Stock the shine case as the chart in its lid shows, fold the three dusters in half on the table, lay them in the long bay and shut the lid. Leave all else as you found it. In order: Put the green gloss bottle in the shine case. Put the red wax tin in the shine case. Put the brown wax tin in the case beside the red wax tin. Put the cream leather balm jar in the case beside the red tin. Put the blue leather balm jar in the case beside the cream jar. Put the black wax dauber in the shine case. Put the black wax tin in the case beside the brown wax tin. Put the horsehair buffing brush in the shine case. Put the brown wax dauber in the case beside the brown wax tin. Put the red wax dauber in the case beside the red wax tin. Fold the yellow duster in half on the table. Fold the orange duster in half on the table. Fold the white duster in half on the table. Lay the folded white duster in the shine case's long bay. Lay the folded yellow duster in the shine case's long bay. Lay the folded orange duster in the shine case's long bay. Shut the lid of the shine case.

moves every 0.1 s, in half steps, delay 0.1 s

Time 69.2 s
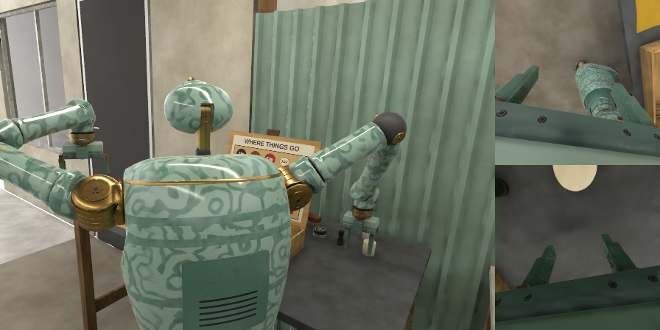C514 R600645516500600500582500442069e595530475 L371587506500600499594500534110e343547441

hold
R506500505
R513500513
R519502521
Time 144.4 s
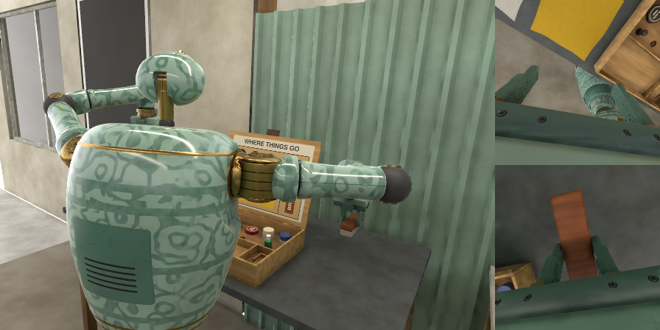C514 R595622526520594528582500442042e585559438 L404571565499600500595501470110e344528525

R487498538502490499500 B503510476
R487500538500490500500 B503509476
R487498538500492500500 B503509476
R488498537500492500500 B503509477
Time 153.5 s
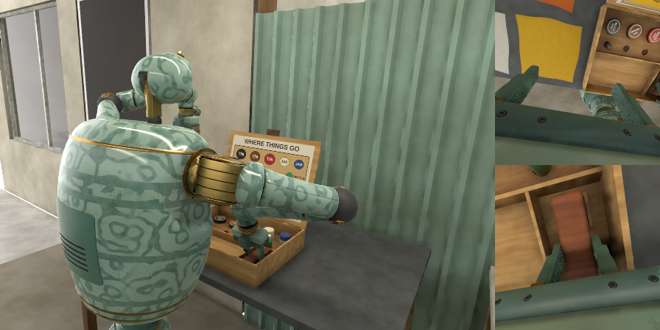C514 R509645499519594528581501442042e558576446 L437571586499600500578501438110e367528570

R499506498
R500506500
R500506500
R500498500
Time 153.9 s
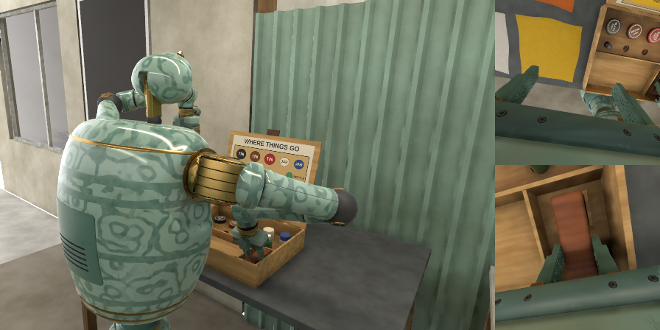C514 R509647499519594528581501442042e558577446 L437571586499600500578501438110e367528570

hold
hold
hold
hold
hold
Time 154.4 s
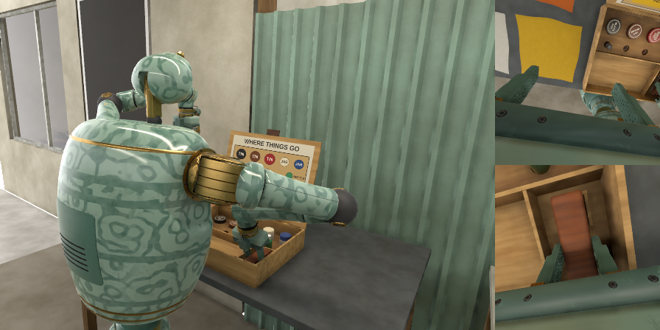C514 R509647499519594528581501442042e558577446 L437571586499600500578501438110e367528570

R500500500500500500512
hold
hold
hold
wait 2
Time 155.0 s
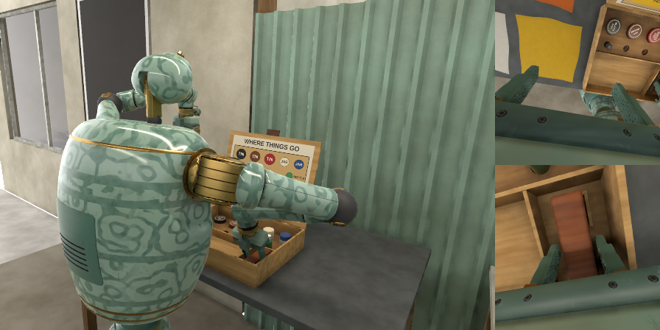C514 R509647499519594528581501442054e558577446 L437571586499600500578501438110e367528570

R500492497 L498508507500504500497
R500484497 L497516515500508500492
R500476500 L497526525500512500500
R498470501 L496532531500514500492
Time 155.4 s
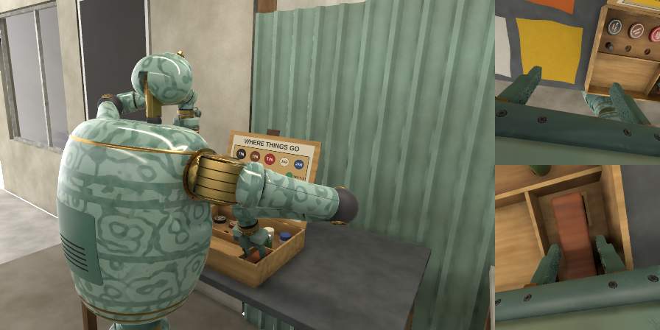C514 R509644499519594528581501442054e558575446 L437574589499600500575501434102e367530571

R500466500500502500500 L497540538500518500500
R501462502497502500500 L494546545502522499491
R504460505492500503500 L494552550502524499500
R503460508486500508500 L493556556502526499490
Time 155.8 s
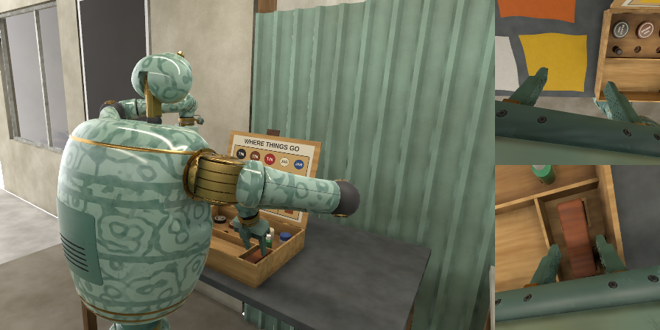C514 R509637499519594527581500441054e559571447 L436582597499600500566500424085e368535573

R506462508484502512500 L494560558500526500500
R507462509484500512500 L494560558502526499491
R507462509484500512500 L493560556502528499500
R506464508484500512500 L493556556502528499492
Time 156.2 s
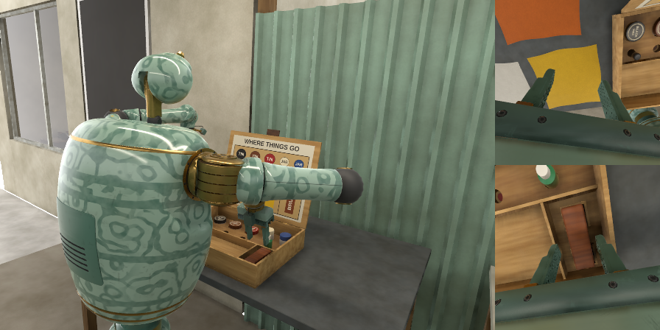C514 R511629501512598516581500441054e560563447 L435595609500600499550500413066e370543576

R505466509486500511500 L495554552502524499500
R506468508486500508500 L495550546502522499495
R505472506488500507500 L495542542503520500500
R504476505491500507500 L495534536503516500497
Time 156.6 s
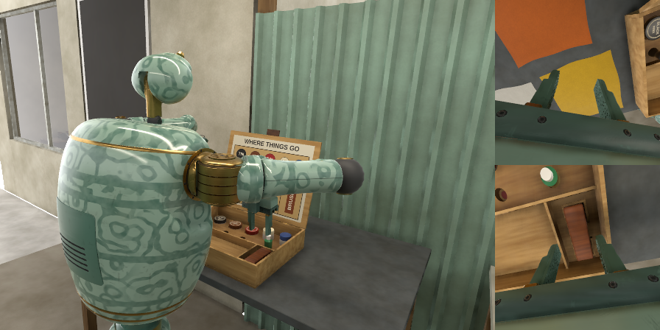C514 R512621503504600504581500441054e560556449 L433608621499600499531499405053e375551578

R502482503492500506500 L498526527502514499500
R502486503494500505500 L499520518502510499500
L499510511
hold
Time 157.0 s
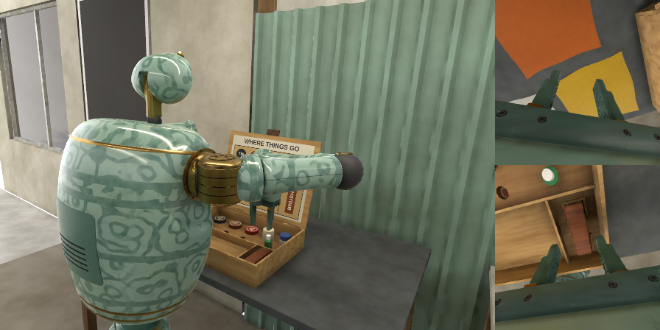C514 R513618504500600500581500441054e560554449 L433613625500600499524500403050e377554578

hold
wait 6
L499498498
B500500499
L496498498 B500501498
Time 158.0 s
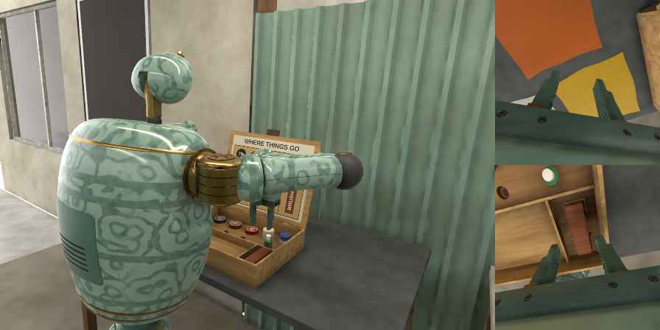C514 R513618504500600500581500441054e560554449 L433613625500600500525500403050e377554578

L496498498 B499502497
L493498498500498500500 B499502496
L492498496 B499503495
L492500496500498500500 B499504494
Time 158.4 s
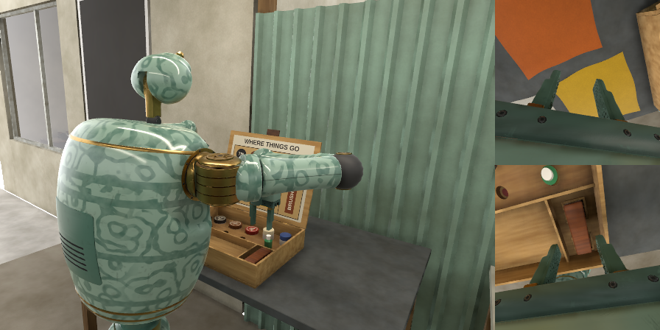C514 R512618504500600500580500441054e559554448 L433613625500600500524500403050e377554579

L490500497500496500500 B499504492
L486500498 B499504491
L486498495500496500500 B498505491
L485498494500496500500 B498506490
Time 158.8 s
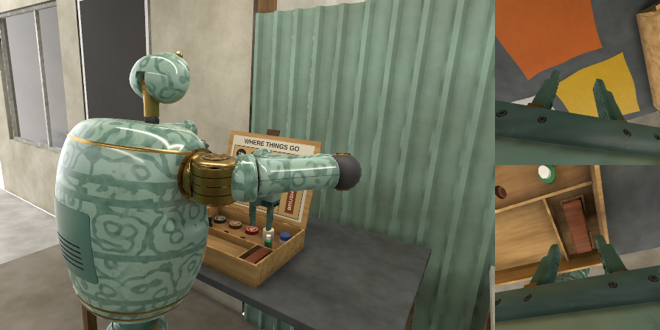C514 R512618502500600500579500439054e558554446 L433613625500600500524500403050e376554580

L484498495500496500500 B498506489
L482500496500496500500 B498507488
L482500496500494500500 B498507487
L479500496500494500500 B498507486
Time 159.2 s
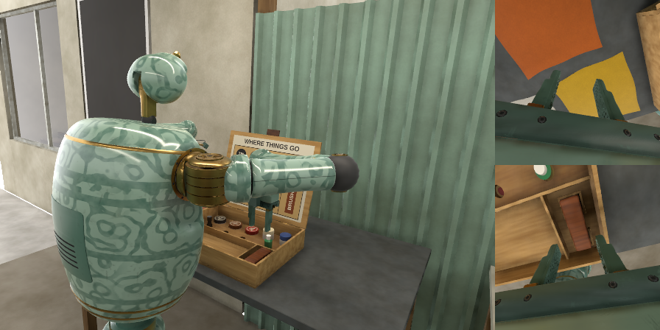C514 R511618500500600500577500436054e554554442 L433612625500600500524500403050e374554583

L479500493500494500500 B498508485
L478498492500494500500 B497509484
L475498494500494500500 B497509483
L474500492500492500500 B497509483
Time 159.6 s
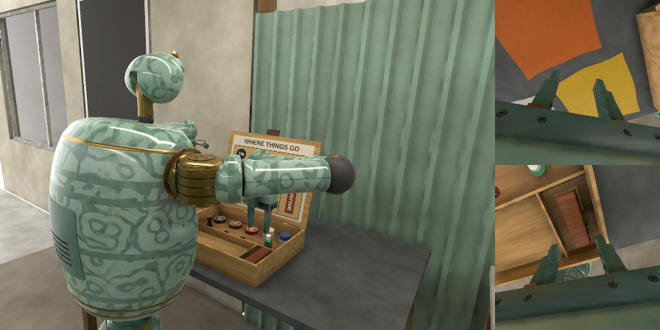C514 R510618498500600500574500433054e551554439 L433613625500600500524500403050e372554585

L474500492500492500500 B497510482
L474500492497492500500 B497511481
L472500494497492500500 B497511480
L472500494500492500500 B497511480
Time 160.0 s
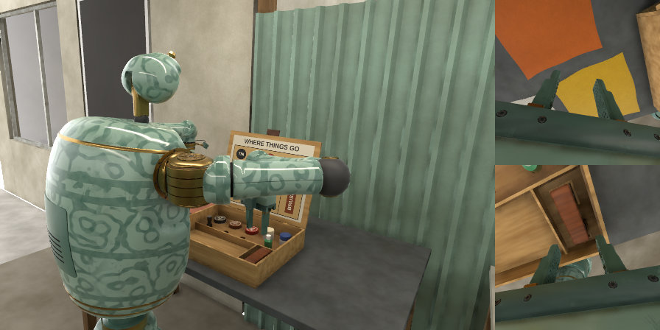C514 R508618495500600500570500429054e545554432 L433613625500600500525500403050e370554589

L471498492500492500500 B496511479
L468498492500492500500 B496512479
L468498492500492500500 B497512478
L468500492500492500500 B497512477
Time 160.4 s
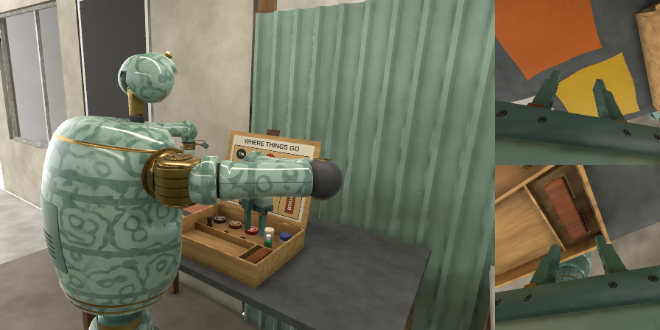C514 R506618492500600500566500425054e540554428 L433612625500600500525500403050e368554592

L470500490500490500500 B496512477
L467498490500490500500 B496513477
L465498491498490501500 B496513476
L467500493498490501500 B496513476
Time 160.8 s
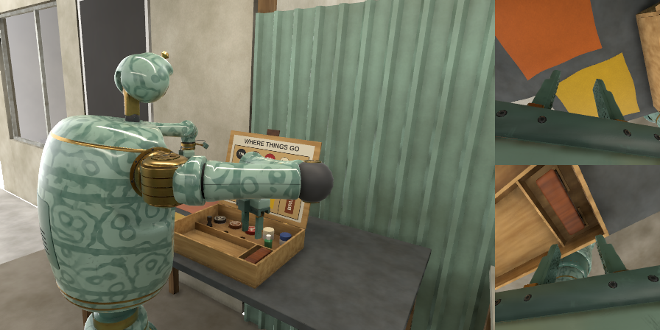C514 R503618488500600500560500420054e531554421 L433612625500600501525500403050e365554598

L467500490500490500500 B496514476
L466500488500490500500 B496514475
L464500490500490500500 B496513475
L465500491500492500500 B496514475
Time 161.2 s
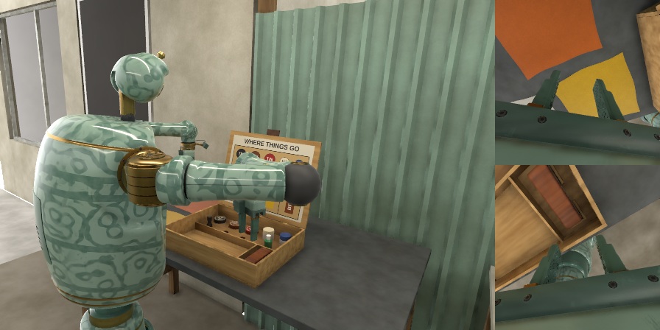C514 R501618485500600500555500416054e525554417 L433612625500600500525500403050e364555601

L465500491498490501500 B496514474
L464500493498490501500 B496514474
L464500490500490500500 B496514475
L464500490500490500500 B496514475
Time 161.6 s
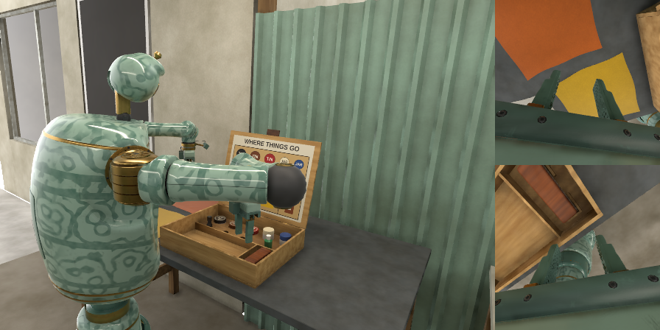C514 R497618482500600500547500412054e515554411 L433613626500600500524500403050e362556607

L464500490500490500500 B496514474
L465498491500490500500 B496514474
L465498491498490501500 B496514475
L464500490498490501500 B496513475
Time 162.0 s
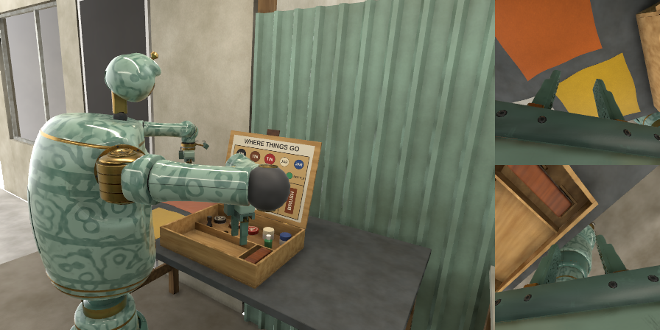C514 R494618479500600500541500409054e508554408 L433612626500600501524501403050e361556611

L464500490500490500500 B496513475
L467500490500490500500e466508488 B496514475
L465500491498490501500e466508488 B496514476
L467500493498490501500e466506488 B496513476
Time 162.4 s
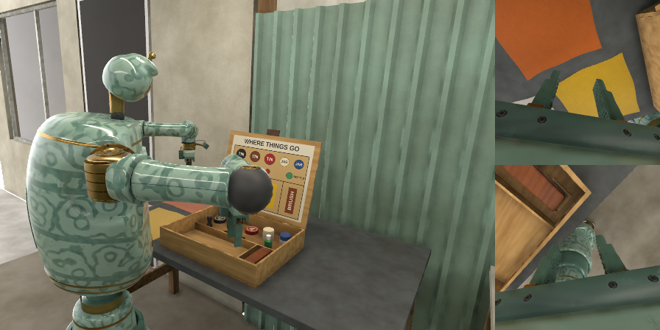C514 R491618476500600500534500406054e499554404 L433612625500600501524501403050e361557616

L468498492500492500500e469506489 B496513476
L467500490500492500500 B496512477
L468500492500490500500 B496512477
L470500493500490500500 B496512478
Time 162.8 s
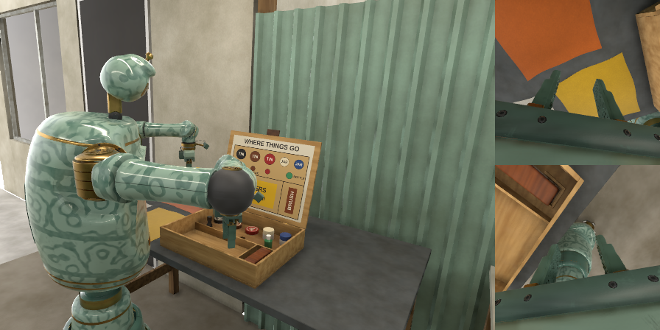C514 R487618474500600500527500404054e490554402 L433612626500600500524500403050e360558620

L471500492498492501500 B496512478
L470500493498492501500 B497512479
L471500492500492500500 B497511480
L472500494500492500500 B497511480
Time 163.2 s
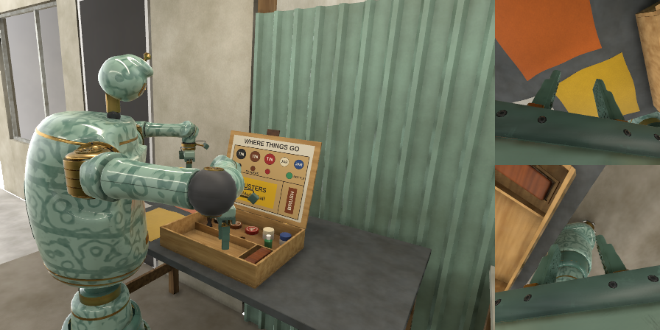C514 R483618472500600500520500402054e480554399 L433612626500600500524500403050e360558624

L474498492500492500500e476508488 B497511481
L474500492500492500500 B497510482
L475500494500494500500 B497509482
L477498493500494500500 B497509483
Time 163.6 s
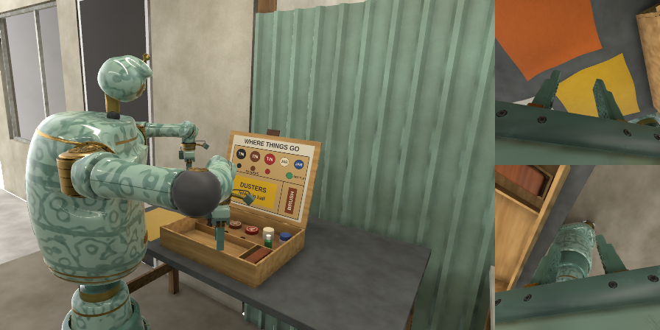C514 R480618471500600500515500401054e473554398 L433613626500600500524500403050e360559627

L477500493498494501500 B497509484
L479500496498494501500 B497508485
L480500497500494500500 B498508486
L481498495500494500500 B498508486
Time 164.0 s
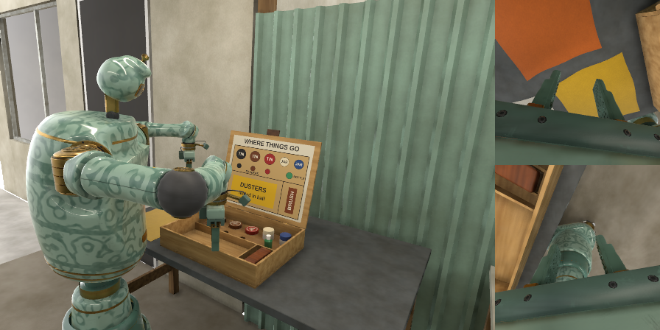C514 R477618469500600500511500401054e468554398 L433613626500600500524500403050e360559629

L484500495e487506493 B498507487
L484500495500496500500e487510493 B498506488
L485500497500496500500e482504493 B498505490
L485500497500496500500 B498505491
